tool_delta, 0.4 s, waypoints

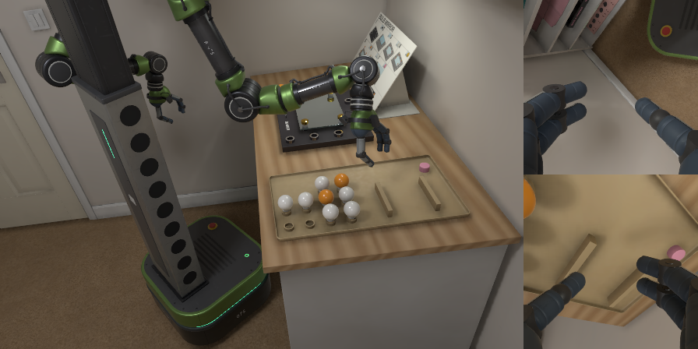R 246 674 924, 33 94 -8, 68 -18 72, 48, tips 0 -33 146, 12 32 146, -12 32 147. L -452 752 1447, 30 92 25, -70 39 -60, 46, tips 0 32 145, 12 -31 147, -12 -30 147. Base. Camera 1594, -7 61 79, 99 12 0

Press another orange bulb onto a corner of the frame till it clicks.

R553429478513530466500t500500500i500500500m500501500 L500500500500500500501t500501500i500500500m500500500 B500500500
